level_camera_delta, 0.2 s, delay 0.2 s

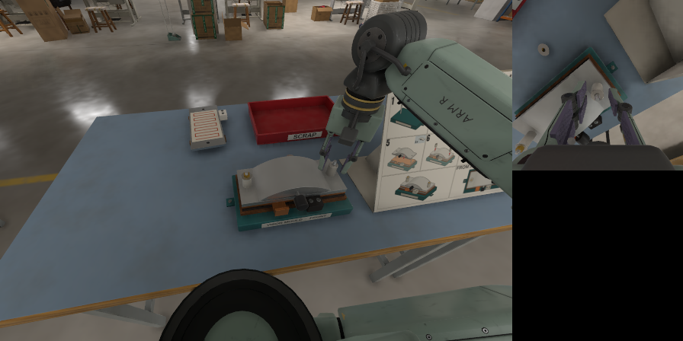R 186 329 323, 0 100 0, 88 0 -47, 37. Base. Head -10 48. Camera 1285, 0 74 67, 100 0 0

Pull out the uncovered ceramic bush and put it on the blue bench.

R500504500500500500473 B500500500
